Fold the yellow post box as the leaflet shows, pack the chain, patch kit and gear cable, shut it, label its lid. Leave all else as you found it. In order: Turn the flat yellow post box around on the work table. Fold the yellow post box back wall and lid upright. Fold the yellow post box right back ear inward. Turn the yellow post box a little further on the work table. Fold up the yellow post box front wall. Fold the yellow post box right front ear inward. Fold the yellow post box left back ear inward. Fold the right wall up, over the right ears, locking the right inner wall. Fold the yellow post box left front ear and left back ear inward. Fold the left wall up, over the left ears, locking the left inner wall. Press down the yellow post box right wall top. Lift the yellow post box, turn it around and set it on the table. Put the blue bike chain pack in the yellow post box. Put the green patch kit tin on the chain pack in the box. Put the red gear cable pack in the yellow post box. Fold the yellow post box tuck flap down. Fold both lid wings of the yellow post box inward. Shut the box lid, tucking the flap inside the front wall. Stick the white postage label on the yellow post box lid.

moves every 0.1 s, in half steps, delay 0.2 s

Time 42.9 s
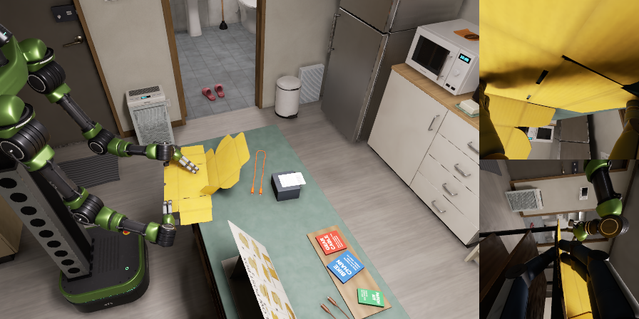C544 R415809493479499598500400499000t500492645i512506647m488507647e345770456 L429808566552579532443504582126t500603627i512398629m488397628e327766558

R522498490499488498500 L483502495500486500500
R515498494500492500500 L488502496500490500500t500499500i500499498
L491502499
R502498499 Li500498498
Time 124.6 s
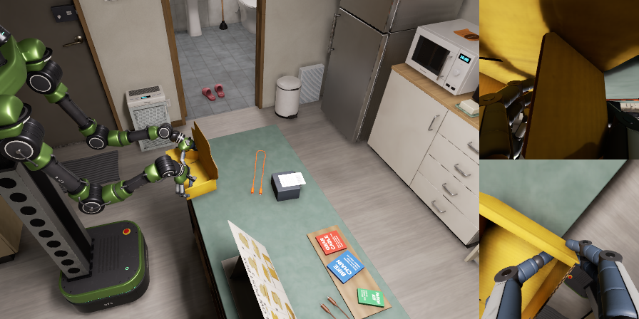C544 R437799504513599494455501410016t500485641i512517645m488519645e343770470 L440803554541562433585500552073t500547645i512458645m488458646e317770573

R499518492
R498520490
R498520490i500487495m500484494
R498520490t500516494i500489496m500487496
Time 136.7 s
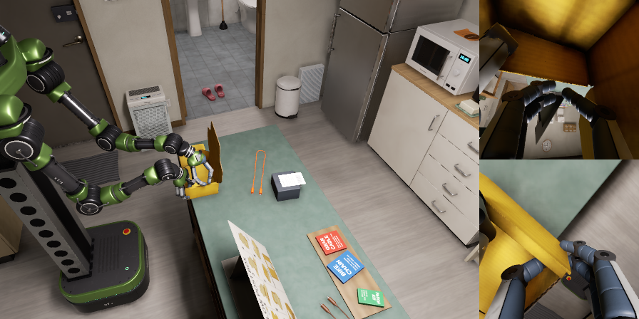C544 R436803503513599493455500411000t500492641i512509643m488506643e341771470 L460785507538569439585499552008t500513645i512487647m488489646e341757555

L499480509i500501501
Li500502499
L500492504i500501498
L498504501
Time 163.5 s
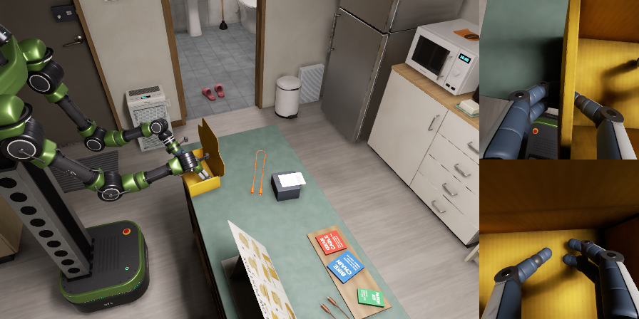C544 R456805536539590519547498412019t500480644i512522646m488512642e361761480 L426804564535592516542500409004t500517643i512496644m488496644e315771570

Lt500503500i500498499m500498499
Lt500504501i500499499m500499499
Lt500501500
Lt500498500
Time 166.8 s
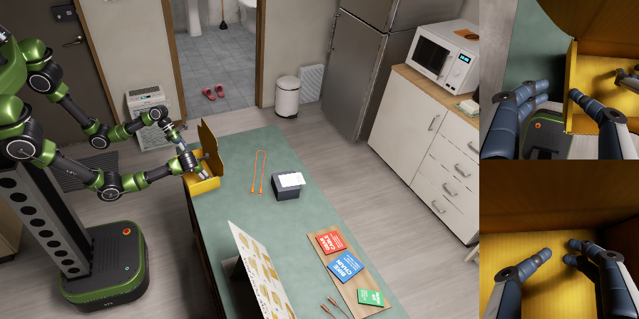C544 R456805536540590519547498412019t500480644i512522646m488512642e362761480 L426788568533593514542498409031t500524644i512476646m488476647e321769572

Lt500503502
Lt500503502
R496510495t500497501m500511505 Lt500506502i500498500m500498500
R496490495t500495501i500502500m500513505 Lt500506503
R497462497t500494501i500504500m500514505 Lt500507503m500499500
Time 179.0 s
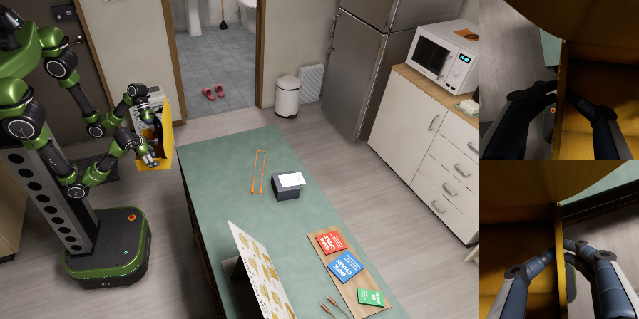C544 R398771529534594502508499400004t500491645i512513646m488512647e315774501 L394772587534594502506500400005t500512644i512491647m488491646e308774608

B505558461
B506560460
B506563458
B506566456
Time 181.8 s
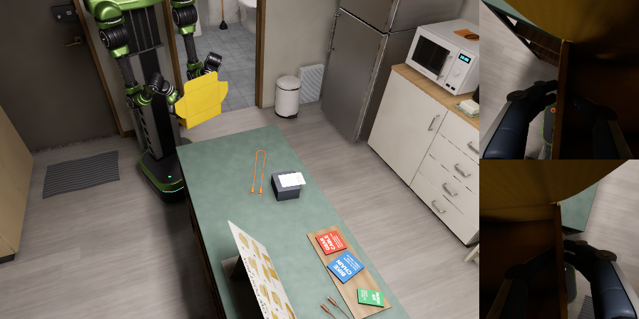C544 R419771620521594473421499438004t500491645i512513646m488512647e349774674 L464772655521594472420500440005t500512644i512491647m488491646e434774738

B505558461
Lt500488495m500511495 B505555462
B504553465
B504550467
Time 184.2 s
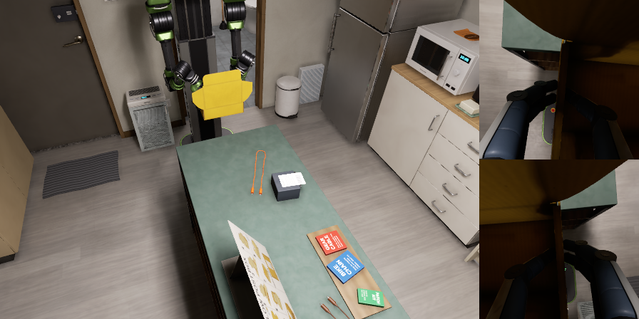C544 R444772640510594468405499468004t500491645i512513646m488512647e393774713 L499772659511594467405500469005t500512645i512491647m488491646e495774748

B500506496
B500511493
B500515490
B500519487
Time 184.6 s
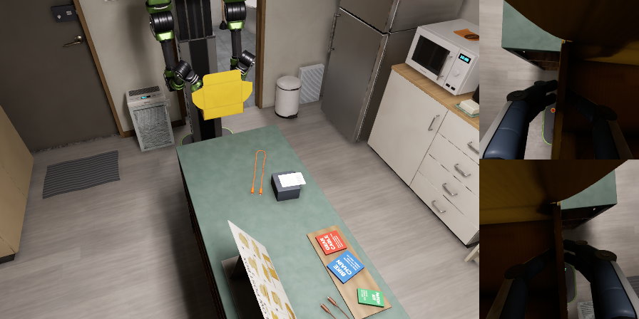C544 R444772641510594468405500469004t500491645i512513646m488512647e395774714 L499772659511594467405500470005t500512645i512491647m488491646e497774748

B500522485
B500526482
B500530479
B500534476
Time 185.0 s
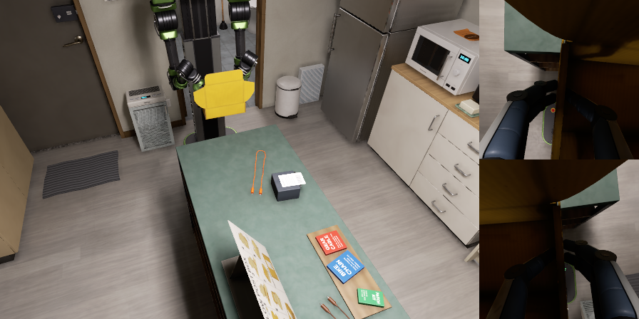C544 R448772643509594467404499472004t500491645i512513646m488512647e402774719 L503772659509594467403500474005t500512645i512491647m488491646e505774748

B501537474
B501540472
B501544470
B501547468
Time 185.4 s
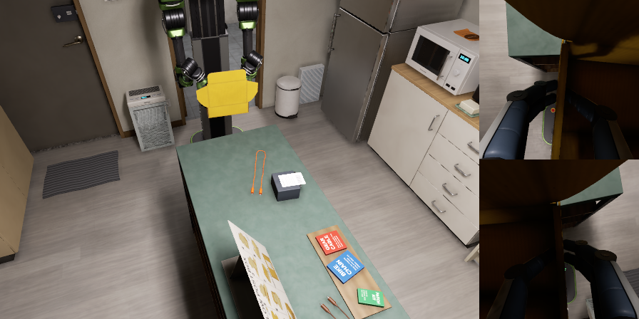C544 R454771647506594466402499480004t500491645i512513646m488512647e413774726 L510772658506594466402500482005t500512645i512491647m488491646e518774747

B501550465
B501553463
B501557461
B502559459
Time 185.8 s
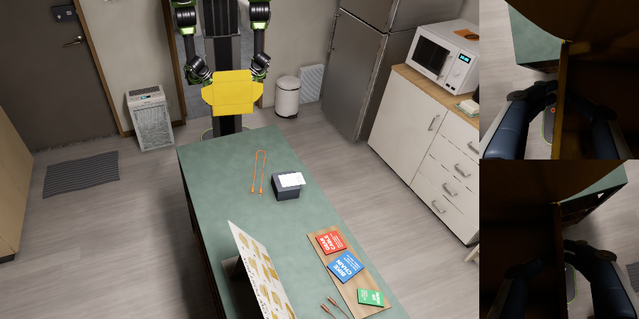C544 R461772651503594466401499489004t500491645i512513646m488512647e430774734 L518772657503594466400500491005t500512645i512491647m488491646e537774744

B502562457
B502564456
B502566454
B502568453
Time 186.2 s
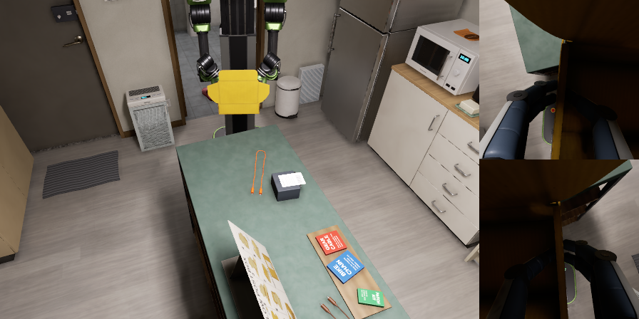C544 R472772656499594466400499501004t500491645i512513646m488512647e452774742 L529772655499594466400500503005t500512645i512491647m488491646e559774739

B502570451
B502571450
B503573449
B503575449
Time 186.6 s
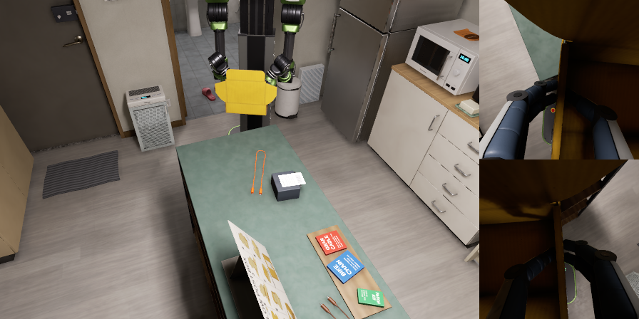C544 R485771659494594466401499516004t500491645i512513646m488512647e477774748 L541772650494594466402500517005t500512645i512491647m488491646e583774729

B503576448
B503576447
B503577446
B503577446
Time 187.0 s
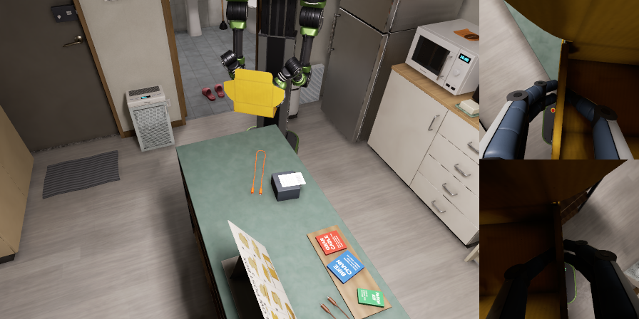C544 R499772661489594468405499531004t500491645i512513646m488512647e505774749 L554772643489594467405500532005t500512645i512491647m488491646e607774714

B503577446
B503578446
B503578446
B503577447
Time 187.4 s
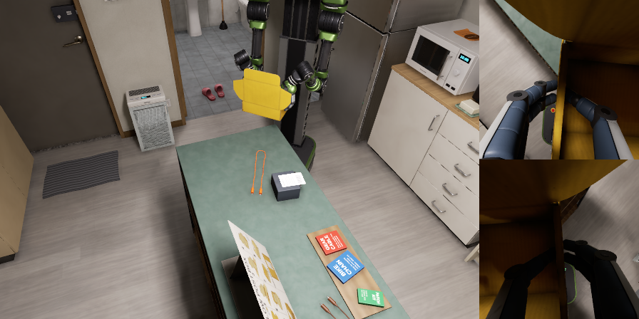C544 R516772660483594470412499547004t500491645i512513646m488512647e534774746 L566772632483594470413500549005t500512645i512491647m488491646e629774696

B503576447
B503576447
B503575448
B502574449
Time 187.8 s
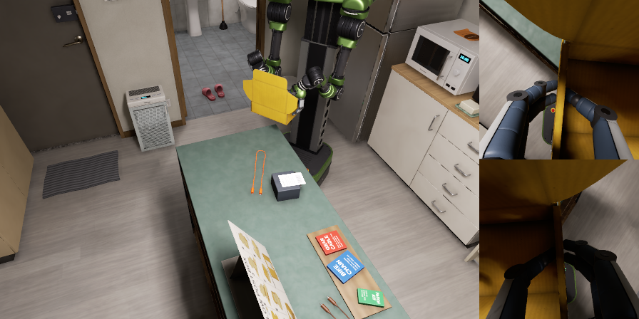C544 R528771657479594473419499559004t500491645i512513646m488512647e562774739 L575772623479594473420500560005t500512645i512491647m488491646e647774674

B502572450
B503571451
B503569452
B502567453
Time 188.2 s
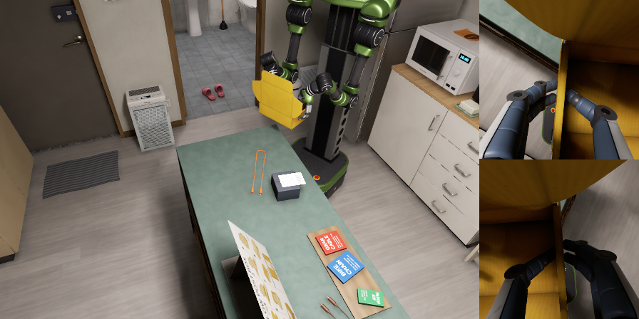C544 R542771652475594476429499571004t500491645i512513646m488512647e587774728 L582772611475594476430500572005t500512645i512491647m488491646e662774651

B502565455
B502562457
B502560458
B501557460
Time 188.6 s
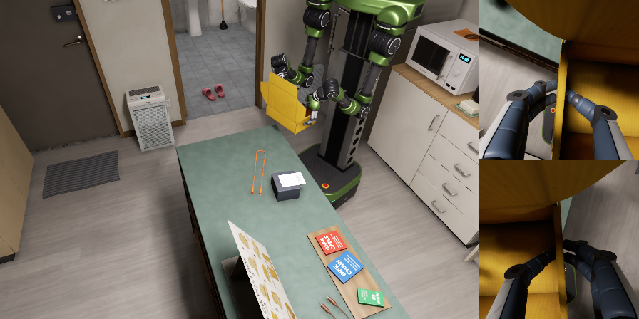C544 R553771645472594480439499580004t500491645i512513646m488512647e608774715 L587772600472594480441500581005t500512645i512491647m488491646e671774629

B501555462
B501552464
B501549466
B501545469
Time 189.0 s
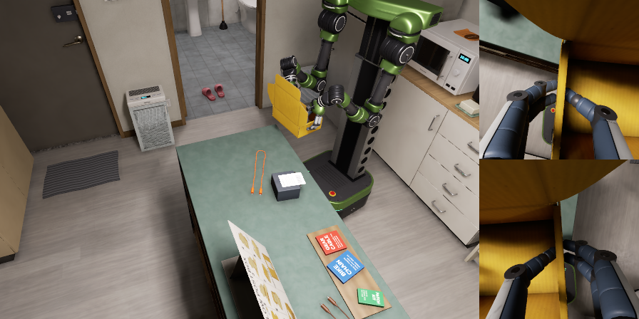C544 R562771639470594483449499586004t500491645i512513646m488512647e624774702 L591772589470594483451500587005t500512645i512491647m488491646e677774609

B501542471
B500539473
B500535476
B500531478
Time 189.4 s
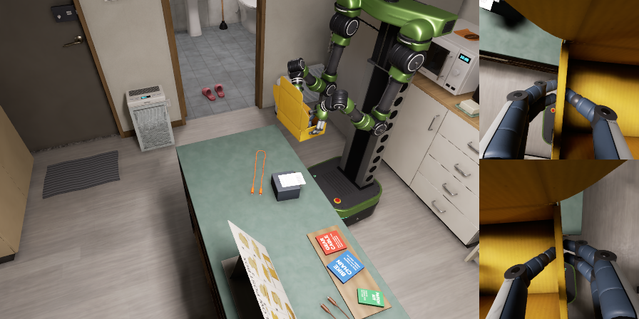C544 R568772633469594486457499590004t500491645i512513646m488512647e636774691 L592772581469594486459500591005t500512645i512491647m488491646e680774593

B500527481
B500524483
B500520486
B500516489
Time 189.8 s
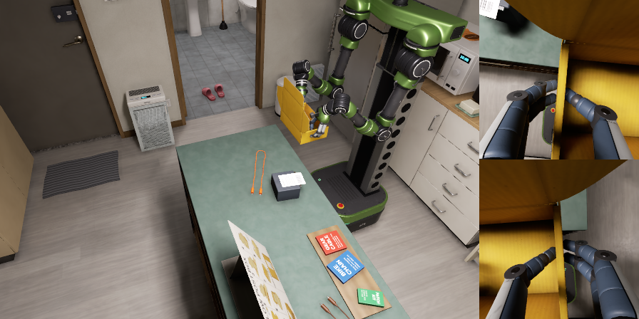C544 R572771629468594488463499593004t500491645i512513646m488512647e643774683 L593772575468594488465500594005t500512645i512491647m488491646e682774583

B500512492
B500508494
B500504497
hold
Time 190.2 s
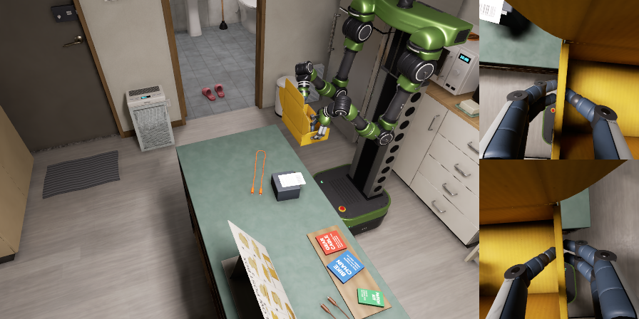C544 R574771627468594489466499594004t500491645i512513646m488512647e646774679 L593772573467594489468500595005t500512645i512491647m488491646e682774578

hold
R480502492 L480502492
R456506480 L456506480
R426512466 L424512466
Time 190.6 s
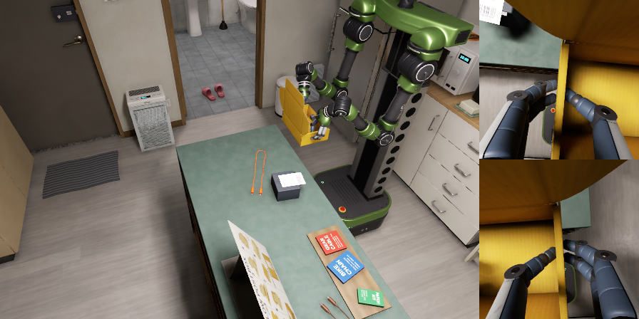C544 R574772627468594489466499594004t500491645i512513646m488512647e645774679 L593772573467594489468500595005t500512645i512491647m488491646e681774578

R405516456 L403516457
R394518454 L393518452
R395522453 L393522452
R411536460 L408536459
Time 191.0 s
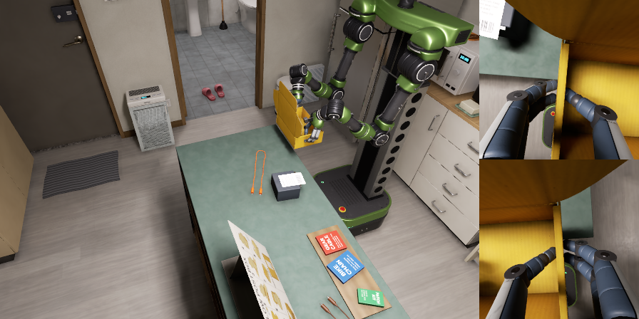C544 R558774620468594489466499594004t500491645i512513646m488512647e634771673 L577774566468594489468500595005t500512645i512491647m488491646e670771574

R431554468499502503500 L429554469499502503500
R459568481 L459568481
R482572492 L482572492
R497568497 L497568499
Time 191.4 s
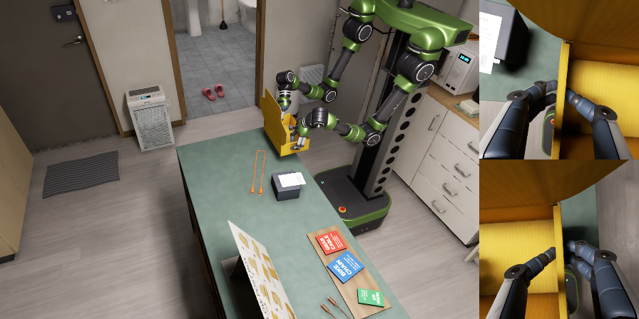C544 R545781614468594489467499594004t500491645i512513646m488512646e627768670 L564781560468594489468500595005t500512645i512491647m488491646e662768571

R500558500 L501558502500500500500
R503546501500500500500 L501548502
R503538501 L501538502
R503522501 L503524501
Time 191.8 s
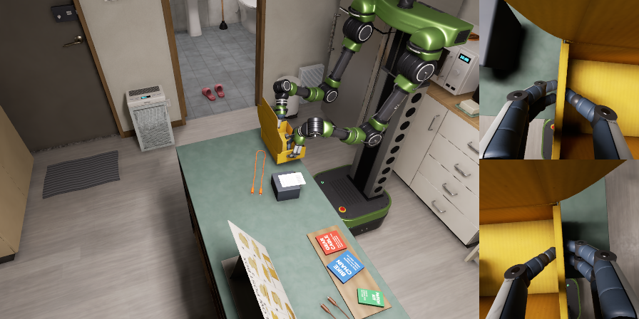C544 R544793613467594489467499594004t500491645i512513646m488512646e630770671 L563792559467594489469500595005t500512645i512491647m488491646e665769572

hold
hold
hold
hold
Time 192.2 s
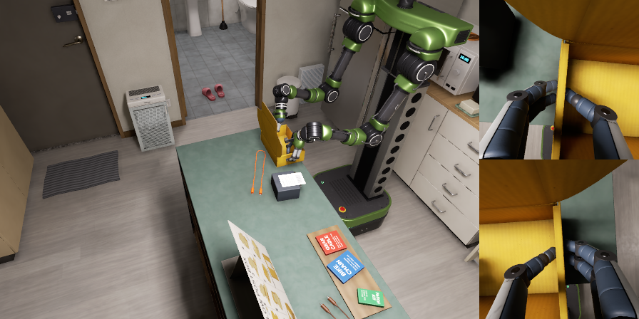C544 R544797613468594489467499594004t500491645i512513646m488512646e631770672 L563797559468594489469500595005t500512645i512491647m488491646e666770572

Rt500506498i500496499m500492497 Lt500494498i500506498m500505498
Rt500501500i500499500m500499500 Lt500499500i500501500m500501500
Rt500499500i500501500m500501500 Lt500501500i500499500m500499500
Rt500497500i500503500m500503500 Lt500503500i500497500m500497500
Rt500496499i500504499m500503499 Lt500504499i500496499m500496499
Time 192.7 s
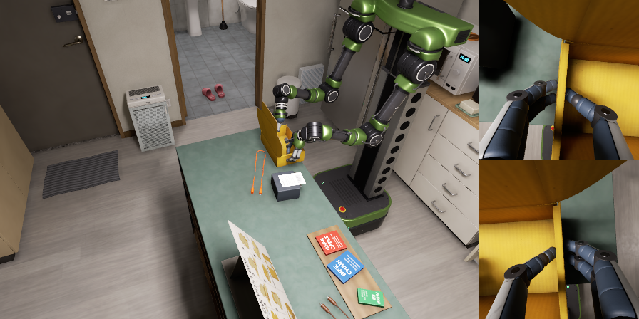C544 R544797613468594489467499594007t500489646i512514646m488513647e631770672 L563797559468594489469500595007t500514645i512490647m488490647e666770572

Rt500490500i500508500m500508500 Lt500508500i500489500m500491500
Rt500488500i500509501m500510500 Lt500510500i500488499m500488500
Ri500506501m500508500 Lt500507501i500490500
Li500495500
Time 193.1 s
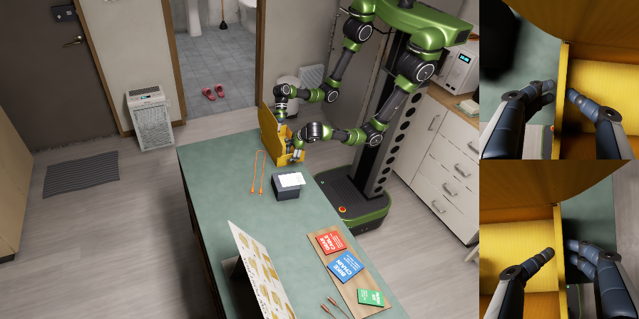C544 R544796613468594489467499594023t500480645i512521646m488520647e631770672 L563797559468594489469500595023t500522645i512481647m488482646e666770572

hold
Ri500501500
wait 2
R503478501t500491500i500509500m500508500 L503476501t500508500i500491500m500491501
R505454502t500483500i500517500m500517500 L507450502t500517500i500483500m500483501
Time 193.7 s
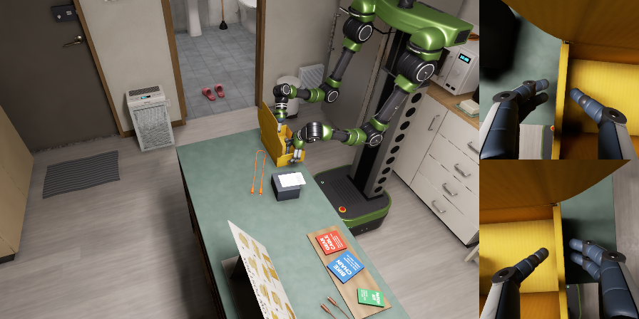C544 R544796613468594489467499594032t500475645i512524647m488524647e631770672 L563797559468594489469500595032t500525646i512476647m488476646e666770572

R508420504t500476500i500524500m500524500 L510414498500498500500t500524500i500476500m500476500
R514402508497502497500t500476500i500525500m500525500 L519398489500492500500t500526500i500473500m500474500
R518394525485510488500t500483500 L534410453502472499500t500526500i500472500m500474500
R525402546473520478500 L549442414506452498500t500524500i500477500m500477500
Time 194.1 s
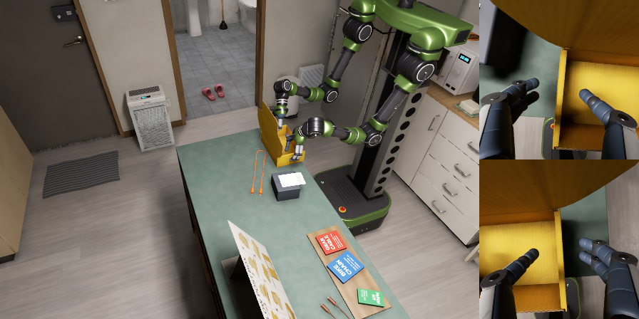C544 R545786614468594489467500594078t500452646i512547647m488547647e628769671 L564785559468594489467500595079t500549646i512453647m488453647e663769571

R529422566462526471500 L559474382508436497500t500523496i500478496m500478496
R531444578455530465500 L564494368508430497500t500517495i500483495m500482495
R526460595452532462500 L565504365508426497500
R520468612452532462500 L565508363508426497500
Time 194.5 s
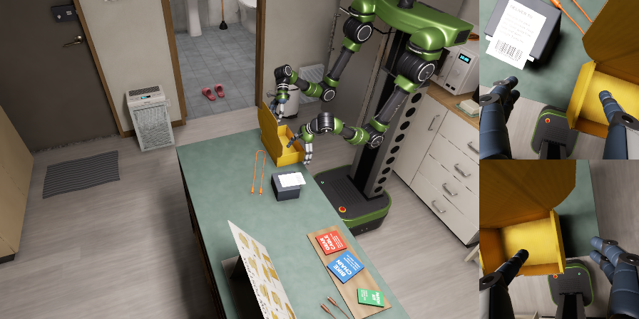C544 R549771623479594474482522596095t500443646i512556647m488556647e628769676 L573778541473595483439497579126t500577644i512425645m488425645e667769568

R510478631457528469500 L565510363508426497500
R499486643463522475500 L564510361508426497500
R490494651470518481500 L566510361508426497500
R484498653475514484500 L564508361508426497500
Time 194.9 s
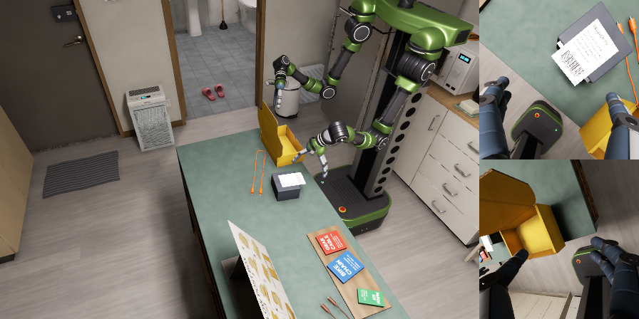C544 R552767647492586450506551586095t500443646i512556647m488556647e632771685 L586780514485597479409495540126t500582642i512419643m488420643e671770564

R481500652476512486500 L564510361507426495500
R481502652478512487500 L564508361505426496500
R481502645478510487500 L566510361505426496500
R482502637481510488500 L564508361506426498500
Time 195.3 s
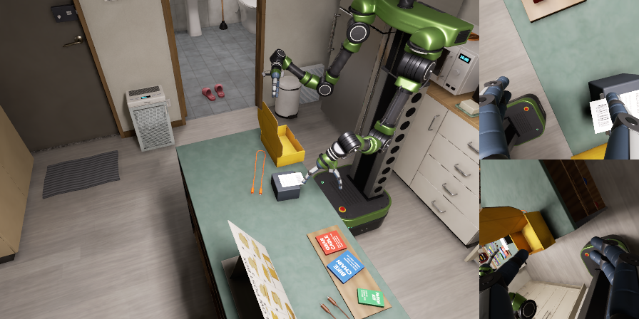C544 R548766673494578438518562576095t500443646i512556647m488556647e630770694 L597782490497598480400496497126t500582642i512419643m488420643e671768557

R486500614484508491500 L562510362508428497500
R491500586489506493500 L560508369505430496500
R495500551494504496500 L551506390505442496500
L540504413503454497500
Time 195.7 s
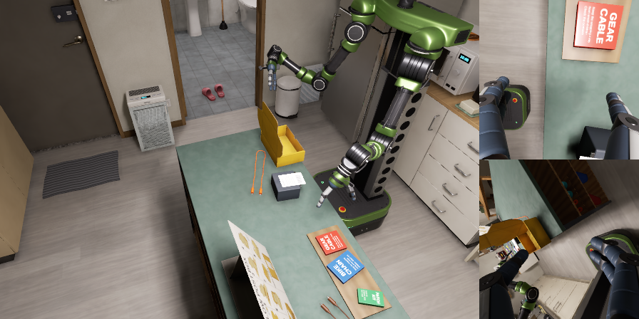C544 R546767691496572430525568569095t500443646i512556647m488556647e625767703 L608784467506599485410499455126t500582642i512419643m488420643e669765547

L524502449502474499500
R503498501
L504500494
hold
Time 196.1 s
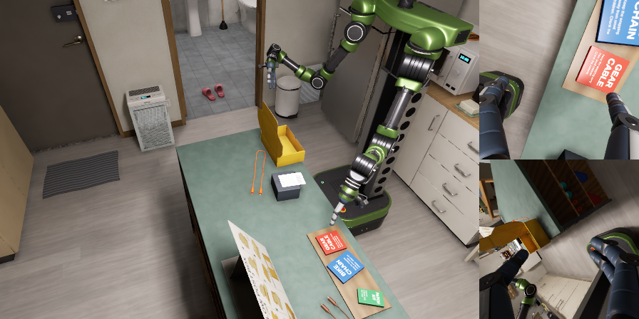C544 R546767693496572430526568568095t500443646i512556647m488556647e624767704 L611784459509599488418500442126t500582642i512419643m488420643e667761541

hold
hold
B501503500
B505513499
B511526498
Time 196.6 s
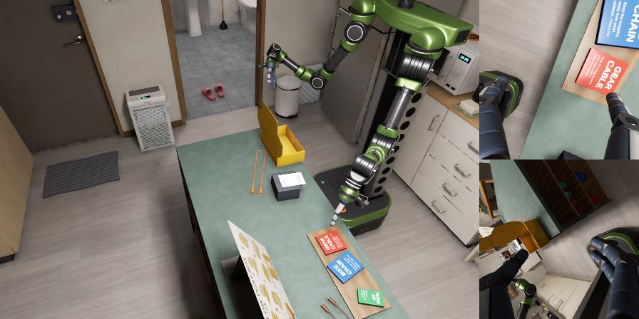C544 R546767693496572430526568568095t500443646i512556647m488556647e624767704 L612784458509599487418500442126t500582642i512419643m488420643e667761541

B517539497
B521548497
B524554497
B525556497
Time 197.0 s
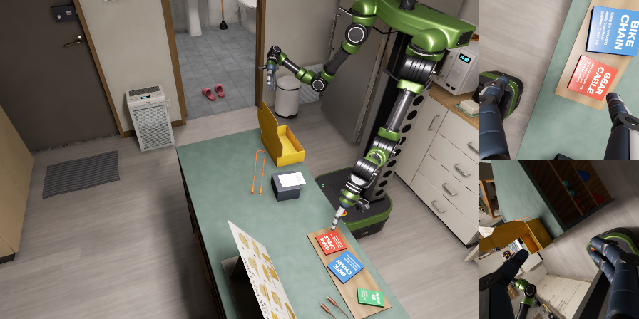C544 R545767681495571430526568568095t500443646i512556647m488556647e624767688 L610784447509599487418500443126t500582642i512419643m488420643e666761525

B524554497
B521548497
B516538497
L503494508 B511526498
